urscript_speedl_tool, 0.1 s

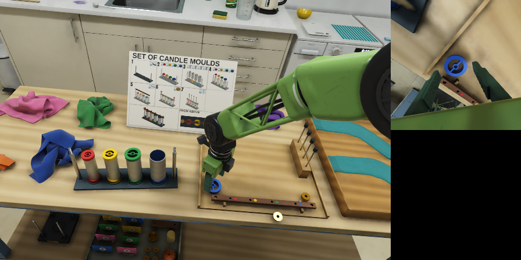R 115 711 521, 0 100 0, 58 0 82, 72. Base. Camera 760, 5 68 73, 100 -8 0

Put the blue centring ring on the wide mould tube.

speedl(in_tool([0.000, 0.000, 0.036, 0.00, 0.00, 0.00]), a=5)
rq_move(79)
set_base([0.000, 0.000, 0.00])
